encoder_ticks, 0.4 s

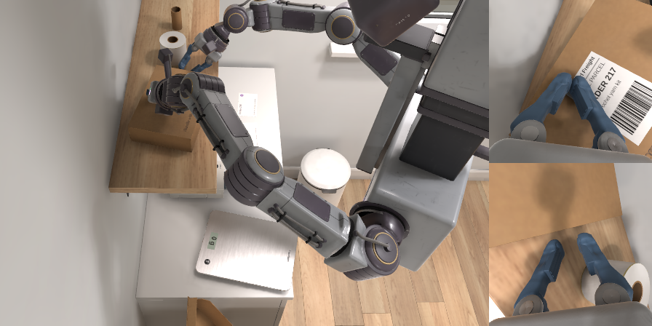R joints 121 9 18 53 -24 -38 81, 616 -95 1395, 46 59 -66, 72 19 67, 16. L joints 118 10 68 55 47 -13 86, 614 54 1427, 65 -33 -69, -72 -55 -42, 0. Torso joints 780. Base. Camera 111 692 2253, 23 -55 -80, -89 -44 5
3429,2153,2250,2649,1778,1618,2972,16,3389,2158,2824,2676,2582,1896,3027,0,780,0,0,2048

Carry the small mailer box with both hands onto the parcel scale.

3430,2153,2249,2650,1778,1618,2971,16,3465,2223,2811,2771,2638,1871,2979,16,780,0,0,2048
